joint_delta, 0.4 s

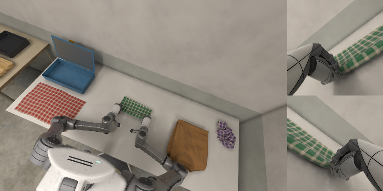R joints 26 43 -72 116 -26 -74 91, 560 -139 826, 42 0 -91, 91 0 42, 0, tips 18 47 132, 25 62 135, 7 63 135, -11 58 131. L joints 22 35 -67 114 -28 -74 84, 561 105 825, 42 0 -91, -91 0 -42, 0, tips 18 -46 133, 25 -61 135, 6 -62 136, -11 -56 132. Torso joints 755. Base. Camera 142 -114 1982, 48 6 -87, 36 -92 14

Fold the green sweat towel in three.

R499501501504500498499500t499499500i499496499m500497499r500502500 L499500500503500498499508t498508502i500498500m500500499r500492500
